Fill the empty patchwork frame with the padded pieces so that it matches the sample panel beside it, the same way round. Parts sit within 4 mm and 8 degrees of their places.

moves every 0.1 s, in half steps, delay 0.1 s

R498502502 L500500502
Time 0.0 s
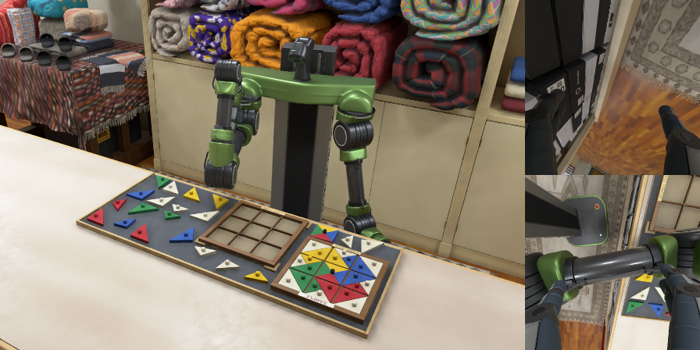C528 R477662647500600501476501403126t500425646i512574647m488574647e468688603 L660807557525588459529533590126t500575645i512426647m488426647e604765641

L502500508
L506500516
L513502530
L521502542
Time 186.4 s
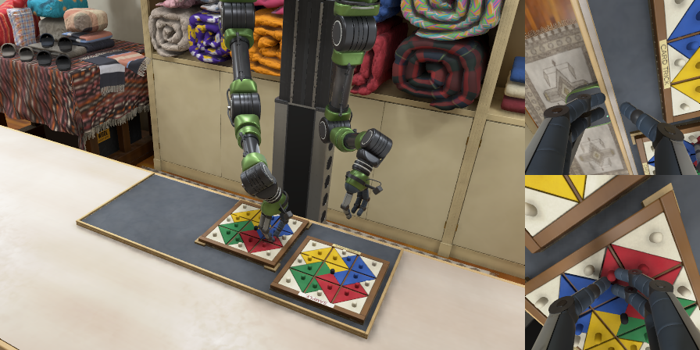C528 R513714552500600500420500440003t500489645i512511647m488505645e487637625 L577701567500600500425500434020t500519645i512482646m488482646e572669661

R500504502t500501500i500499500
Rt500499500i500501500m500501500
R500502502500502500500t500497500i500503500m500503500
R496490504500510500500t500496500i500504500m500504500
R492474508500522500500t500494500i500506500m500508500
R473458523500536500500t500486500i500513500m500517501
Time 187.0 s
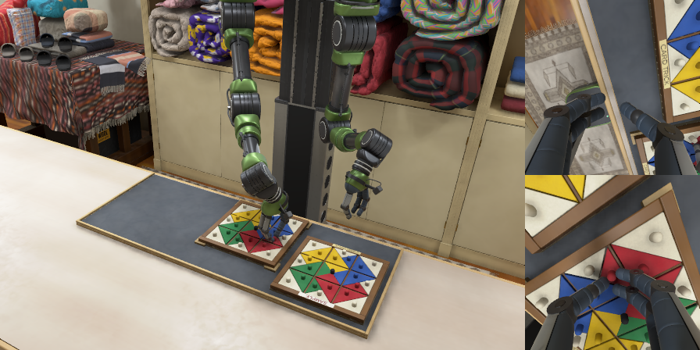C528 R513714552500600500419500441007t500486645i512514647m488507645e487637625 L577701567500600500425500434020t500519645i512482646m488482646e572669660

R453450543500548500500t500480501i500520500m500524502
R427446566500560500500t500475501i500525500m500529502
R410446582500568500500t500481500i500519500m500523501
R392446594500574500500
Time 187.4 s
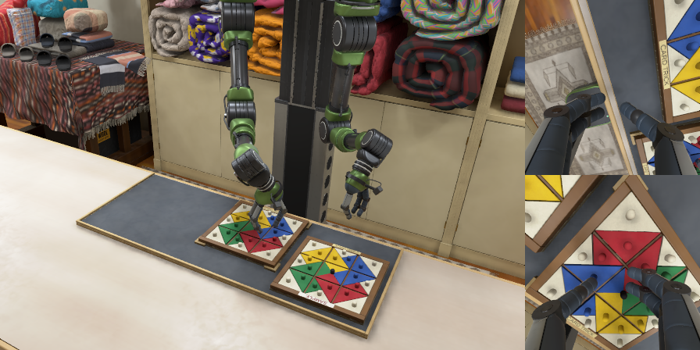C528 R506706557499600500407499463048t500466646i512533647m488530647e483649638 L577701567500600500425500434020t500519645i512482646m488482646e572669660

R384448603500578500500
R378452605500578500500
R378454605500576498500t500499500
R384460601502572498500i500501500
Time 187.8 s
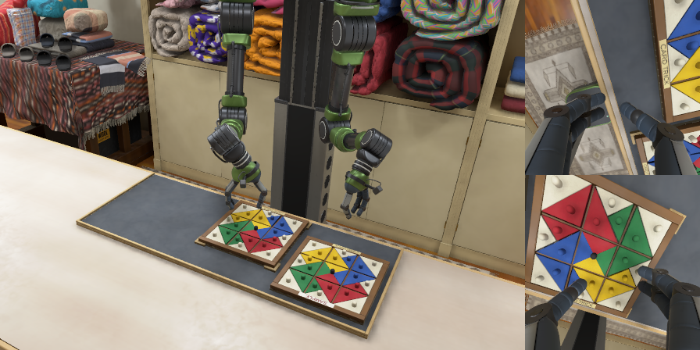C528 R488697573499600499400499507071t500455646i512543647m488543647e475662659 L577701567500600500425500434020t500519645i512482646m488482646e572669660

R394464592502566500500
R410472580502554500500
R427478564500542502500
R455488541500526502500
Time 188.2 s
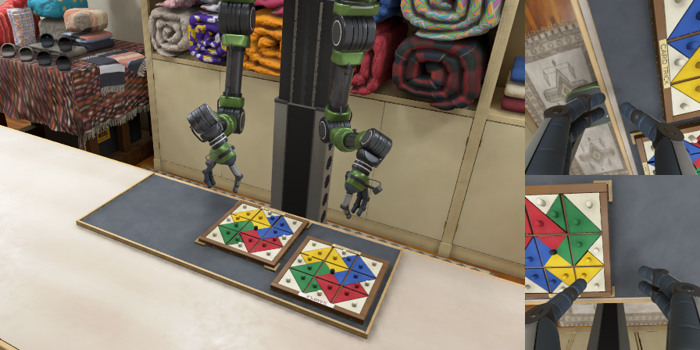C528 R469690589500600500410500544072t500455646i512544647m488544647e472668675 L577701567500600500425500434020t500519645i512482646m488482646e572669660

hold
R494500506
hold
hold
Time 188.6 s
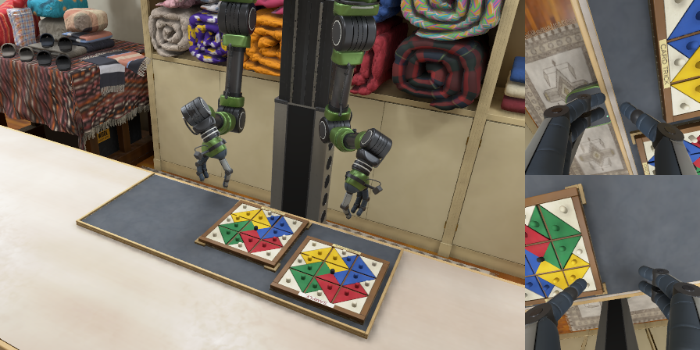C528 R464688594500600500416500554072t500455646i512544647m488544647e472669679 L577701567500600500425500434020t500519645i512482646m488482646e572669660

R500500502500500500500
hold
hold
hold
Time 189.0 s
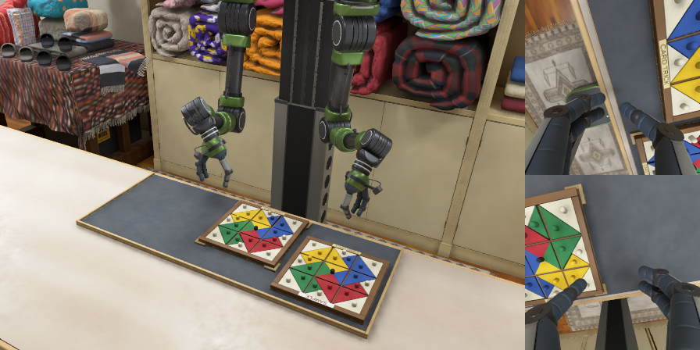C528 R463688594500600500416500554072t500455646i512544647m488544647e472668679 L577701567500600500425500434020t500519645i512482646m488482646e572669660

hold
hold
hold
hold
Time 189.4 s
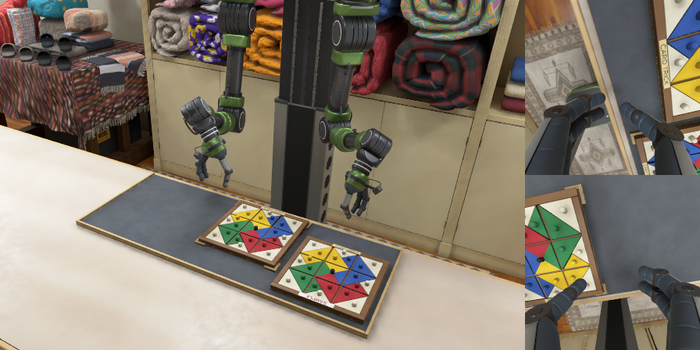C528 R463688594500600500416500554072t500455646i512544647m488544647e472668679 L577701567500600500425500434020t500519645i512482646m488482646e572669660

done
